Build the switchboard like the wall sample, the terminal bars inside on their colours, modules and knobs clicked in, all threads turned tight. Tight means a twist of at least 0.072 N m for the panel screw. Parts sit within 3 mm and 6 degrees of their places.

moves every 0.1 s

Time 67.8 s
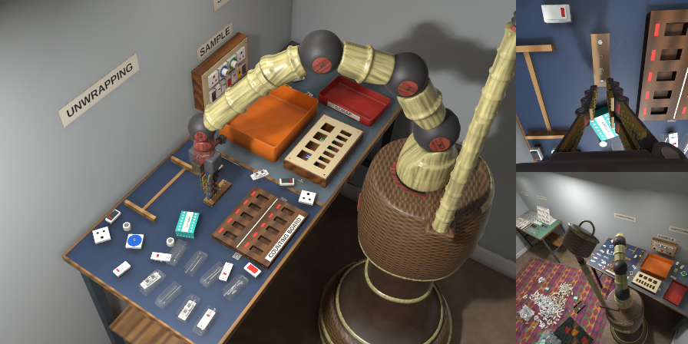C549 R461855539500600500583500445017e542718536

hold
R501507501
R502515501500501500500
R503519501
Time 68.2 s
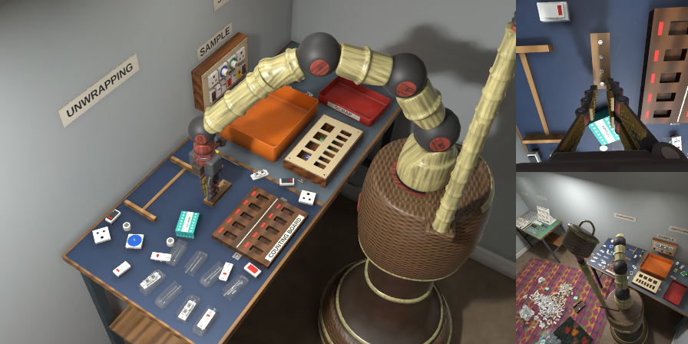C549 R461860539500600500583500444017e540720536

R502515500
R501507500
R502502500
hold
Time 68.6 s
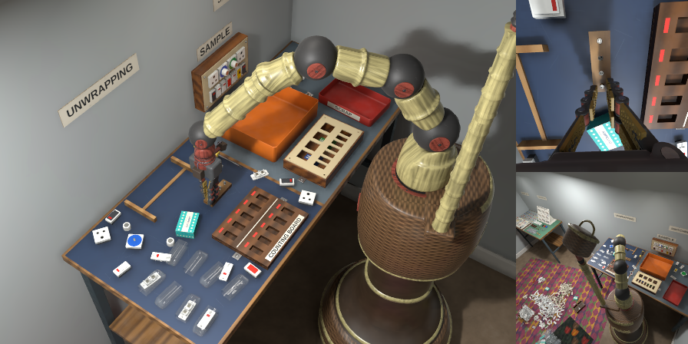C549 R461863539500600500583500444017e539722536

hold
R501498501
R501498501500500500483
hold
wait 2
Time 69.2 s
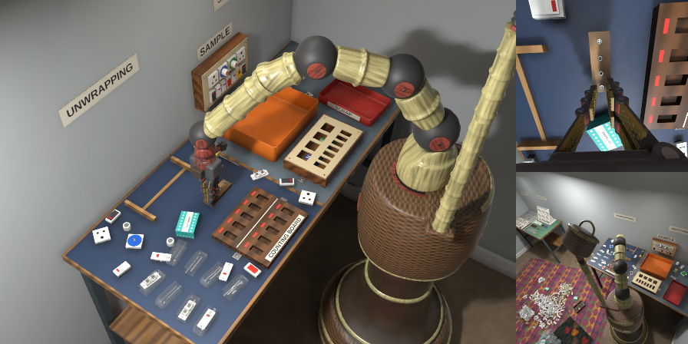C549 R461863539500600500583500444016e539722536

hold
hold
hold
hold
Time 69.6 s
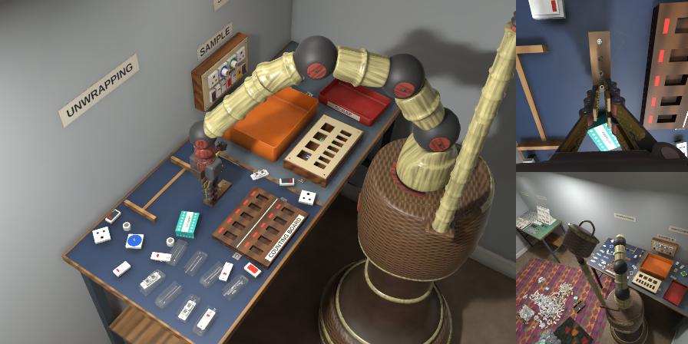C549 R461863539500600500583500444008e539722536

hold
hold
R501496501
R501482501
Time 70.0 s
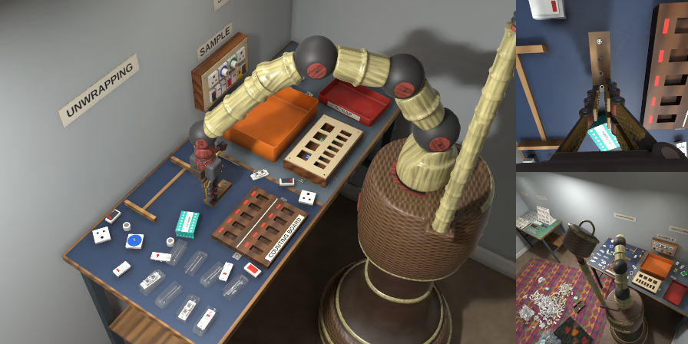C549 R461863539500600500583500444008e539722536

R501465501500498500500
R504447502500490500500
R511440505500482500500
R525448514500476500500
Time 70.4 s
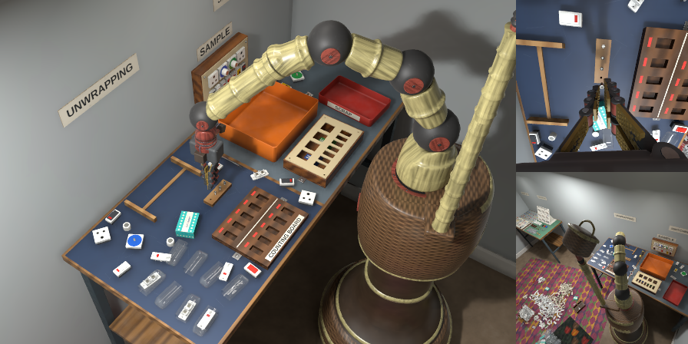C549 R463843541499600500591501458007e547711536

R541465524500473499500
R554485531500472499500
R557494534500473499500
R560500534500473499500
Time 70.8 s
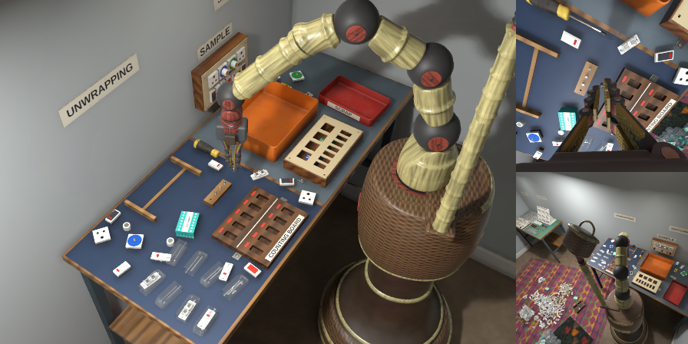C549 R484837553499600500600501495007e561699541

R559500534500472499500
R559500533501472499500
R559500533501472499500
R559500534501472499500
